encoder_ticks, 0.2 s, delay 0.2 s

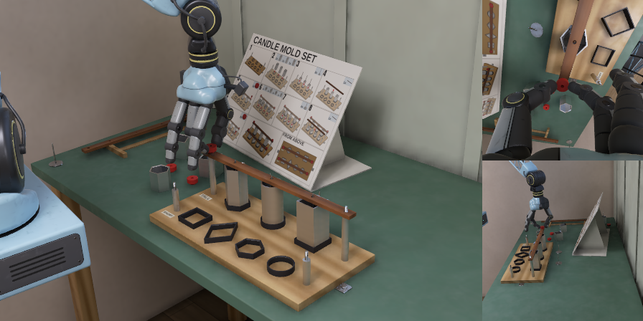R joints -69 41 -68 123 51 52 131, 567 147 146, 1 1 -100, -95 -32 -1, 19, tips 0 -23 176, 30 94 177, 0 20 177, -30 95 176. Torso joints 518. Base. Camera -111 -983 719, 50 75 -43, 82 -57 -5
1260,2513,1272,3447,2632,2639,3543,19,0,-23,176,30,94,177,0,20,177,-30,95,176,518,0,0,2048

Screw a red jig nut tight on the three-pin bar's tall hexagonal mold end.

1243,2542,1242,3447,2658,2664,3692,4,0,-12,172,30,94,176,0,5,172,-30,95,176,518,0,0,2048
